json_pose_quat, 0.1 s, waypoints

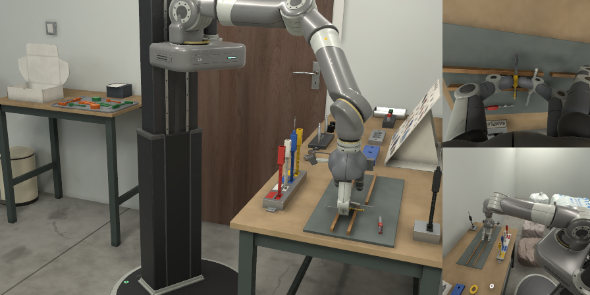R 707 90 16, -6 11 -99, -60 79 13, 6, tips 0 -17 158, 30 122 159, 0 13 161, -30 119 162. Base. Camera 1550 -913 556, -79 55 -28, 57 82 2
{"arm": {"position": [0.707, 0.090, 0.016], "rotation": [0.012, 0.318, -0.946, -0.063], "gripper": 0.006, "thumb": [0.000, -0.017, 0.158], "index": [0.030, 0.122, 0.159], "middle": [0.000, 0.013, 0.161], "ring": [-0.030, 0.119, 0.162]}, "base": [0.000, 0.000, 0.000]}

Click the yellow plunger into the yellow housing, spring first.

{"arm": {"rotation": [0.015, 0.316, -0.946, -0.066], "gripper": 0.000, "thumb": [0.000, -0.016, 0.157], "index": [0.030, 0.123, 0.158], "middle": [0.000, 0.009, 0.158], "ring": [-0.030, 0.123, 0.158]}, "base": [0.001, 0.000, 0.000]}
